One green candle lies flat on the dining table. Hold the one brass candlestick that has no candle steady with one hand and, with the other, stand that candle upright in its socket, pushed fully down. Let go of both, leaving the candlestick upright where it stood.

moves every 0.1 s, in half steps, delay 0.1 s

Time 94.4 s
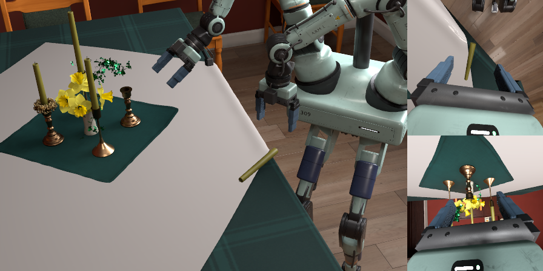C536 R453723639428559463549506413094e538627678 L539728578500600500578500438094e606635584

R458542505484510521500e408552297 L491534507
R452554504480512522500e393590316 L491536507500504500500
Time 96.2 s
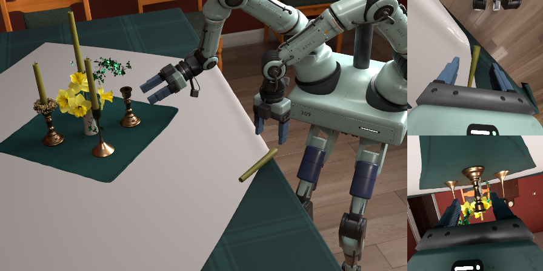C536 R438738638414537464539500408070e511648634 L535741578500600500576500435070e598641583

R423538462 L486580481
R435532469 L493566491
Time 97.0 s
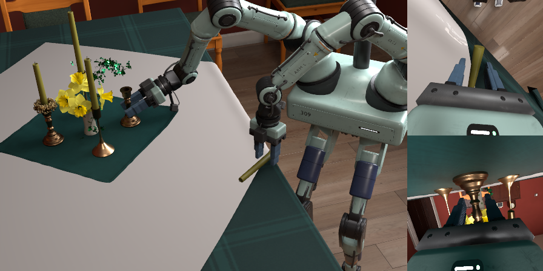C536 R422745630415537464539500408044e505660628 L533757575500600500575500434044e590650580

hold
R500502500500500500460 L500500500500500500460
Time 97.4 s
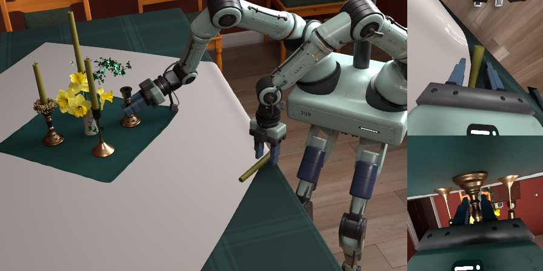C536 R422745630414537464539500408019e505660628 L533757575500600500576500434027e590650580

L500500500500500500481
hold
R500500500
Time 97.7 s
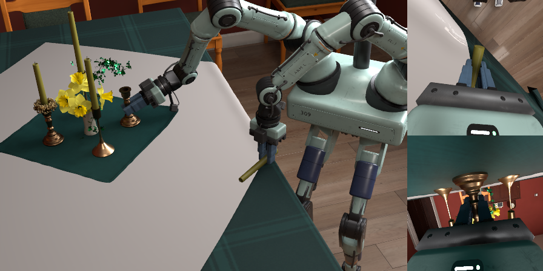C536 R422745630414537464539500408018e504660628 L533757575500600500576500434018e590650580

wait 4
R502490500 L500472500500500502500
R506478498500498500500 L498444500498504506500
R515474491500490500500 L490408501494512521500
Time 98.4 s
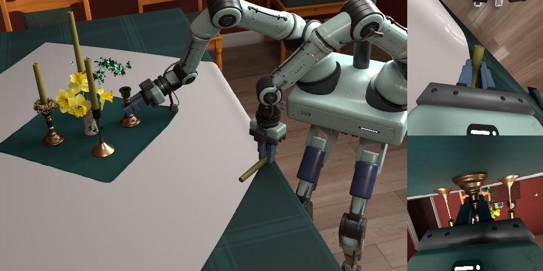C536 R422745630414537464539500408018e505660628 L533757575500600500576500434018e590650580

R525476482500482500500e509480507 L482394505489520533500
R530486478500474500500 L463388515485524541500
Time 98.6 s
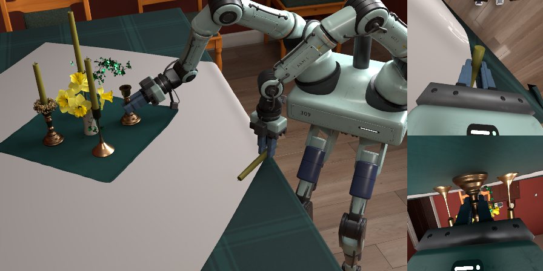C536 R423743630415538463540500408018e506658629 L532750575496600499574502433020e594646581

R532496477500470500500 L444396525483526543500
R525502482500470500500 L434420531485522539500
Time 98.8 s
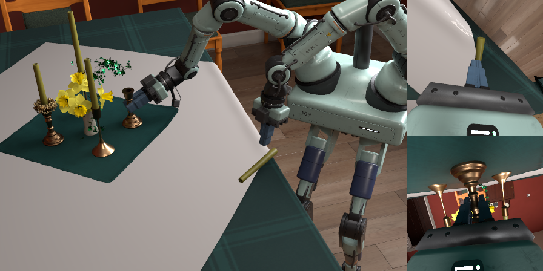C536 R425741628418537457546500411020e506656629 L530740576484599495569508428000e601639583

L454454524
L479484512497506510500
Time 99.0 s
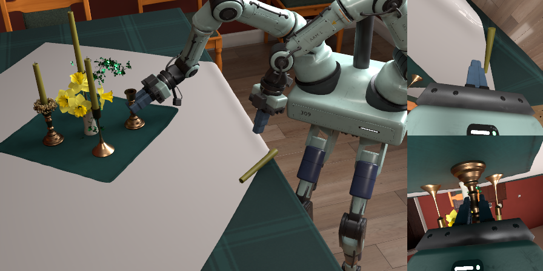C536 R428741626422537450554500416021e505657631 L524732578471595492562512422000e604635585

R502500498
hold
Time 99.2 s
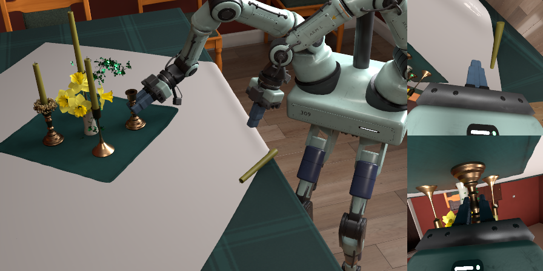C536 R428742626424537447557500418022e505657631 L522730580467594491559514421000e604635587

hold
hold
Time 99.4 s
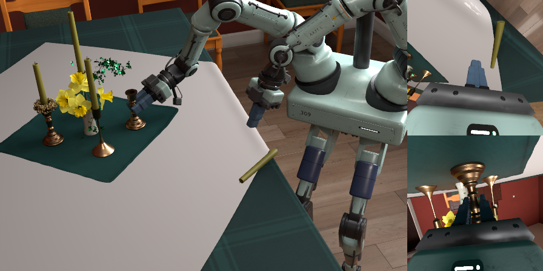C536 R428742626424537447557500418023e505657631 L522730580467594492559514420000e604635586

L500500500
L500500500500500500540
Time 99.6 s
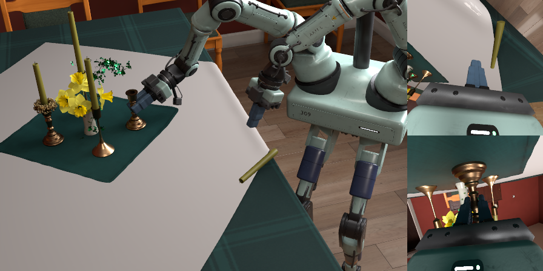C536 R428741626424537447557500418018e505657631 L522730580467594492559514420000e604635586

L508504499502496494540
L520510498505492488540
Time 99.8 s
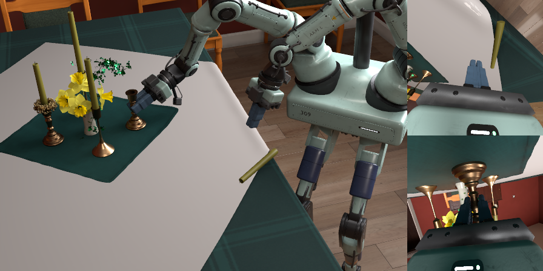C536 R428742626424537447557500418018e505657631 L522730580467594492559514420017e604635586

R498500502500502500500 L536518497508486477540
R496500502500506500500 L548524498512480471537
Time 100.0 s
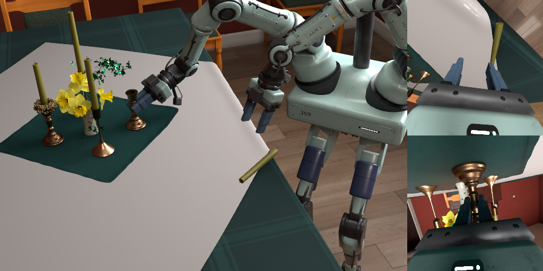C536 R428742626424537447557500418018e505657631 L523730580469595492561513422057e604635586

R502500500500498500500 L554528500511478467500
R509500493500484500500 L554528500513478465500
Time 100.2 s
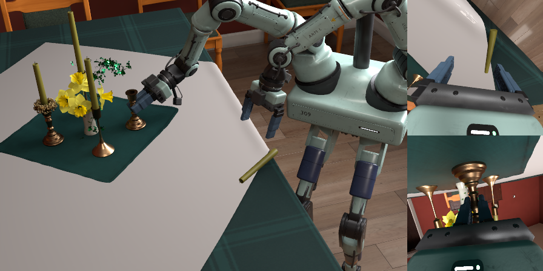C536 R428742626424537447557500418018e505657631 L527732580477597494566510425094e603636586

R519500486500472500500 L548524498512480469500
R523500482500466500500 L536518499508484477500
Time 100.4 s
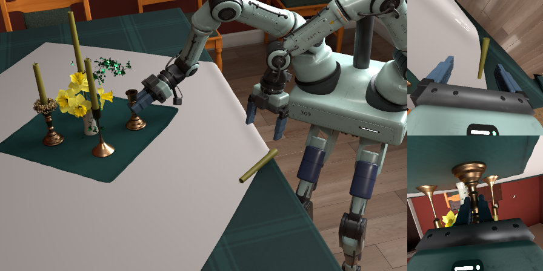C536 R429741626425537446558500419018e505657631 L531735580488599496571506430094e602637585

R527500482500466500500 L524512500505490486500
R527500482500466500500
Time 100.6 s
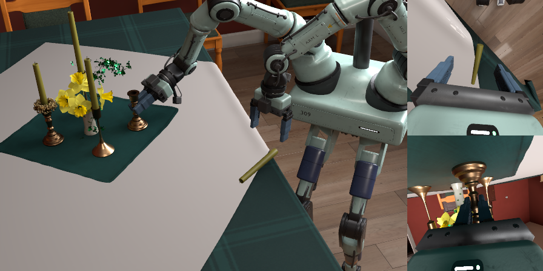C536 R431742624430537439566500425018e504658633 L535737580496600499575502434094e601638584

R527500482500468500500 L506504500502498496500
R529502482500470500500
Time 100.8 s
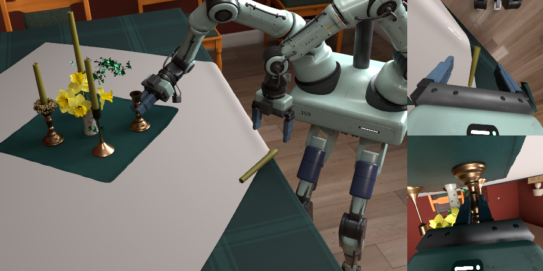C536 R433742623437537432573500432018e503659634 L536737579499600500577501436094e600639584

R527506482500474500500
R525514484500480500500
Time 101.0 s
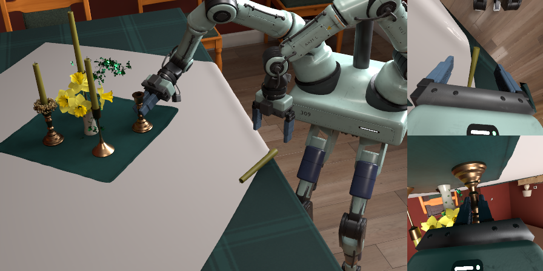C536 R435742621444537426579500439018e502660634 L537738579500600500577500436094e600639584

R517520489
R511526493
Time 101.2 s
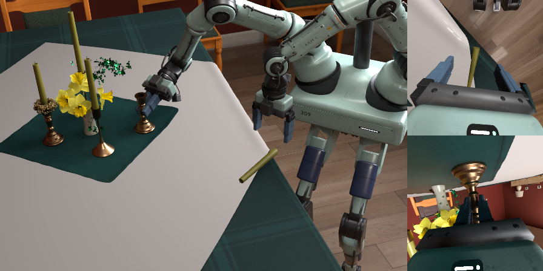C536 R437742620448537423583501445018e501660635 L537738579500600500577500436094e600639584

R508530495
R506532498 L498500500
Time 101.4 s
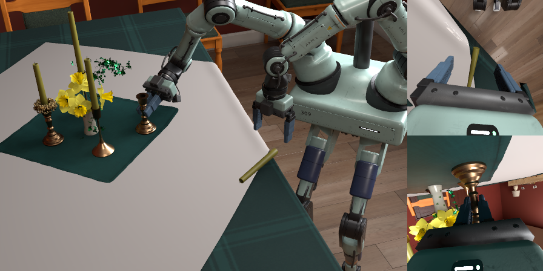C536 R438742619450536421584501446019e501661635 L537737579499600500577500436094e600639584

R504530498
hold
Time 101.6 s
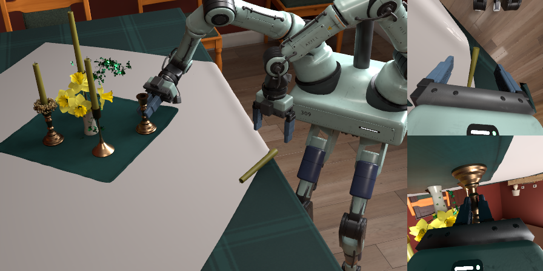C536 R438742619449535421584501446019e500662635 L537738579499600500577500436094e600639584

hold
hold
